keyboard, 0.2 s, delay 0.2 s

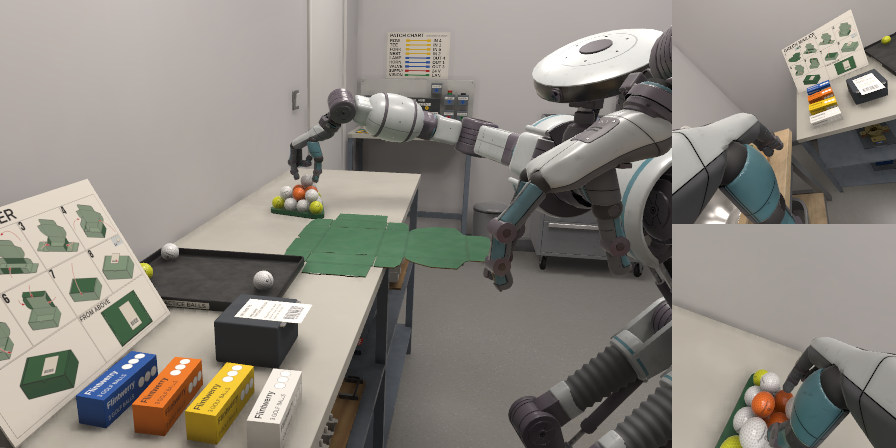R -94 370 1846, -1 100 0, -85 0 53, 31, tips 22 22 154, 22 93 155, 9 54 92. L 243 216 601, 0 100 0, 98 0 18, 119, tips 21 14 152, 30 -130 154, 6 -130 154. Base. Camera 494, 0 28 96, 100 -1 0

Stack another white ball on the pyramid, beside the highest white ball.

R> a4 f2 s46 e2
